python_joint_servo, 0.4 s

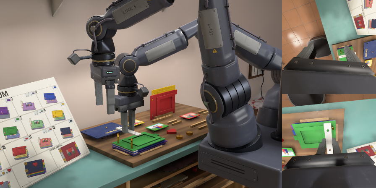R joints -51 76 6 53 -19 69 62, 402 271 100, 0 0 -100, -1 100 0, 19. L joints -16 0 -47 107 -20 64 -133, 320 431 230, 0 0 -100, 94 -34 0, 96. Torso joints 580. Base. Camera -524 1078 519, 71 -67 -24, -69 -73 -2
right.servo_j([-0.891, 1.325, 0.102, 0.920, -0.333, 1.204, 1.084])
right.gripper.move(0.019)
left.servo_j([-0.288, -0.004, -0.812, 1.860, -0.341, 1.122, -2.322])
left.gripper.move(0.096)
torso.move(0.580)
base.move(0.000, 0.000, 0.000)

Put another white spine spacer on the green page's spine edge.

right.servo_j([-0.899, 1.362, 0.102, 0.869, -0.331, 1.218, 1.082])
right.gripper.move(0.000)
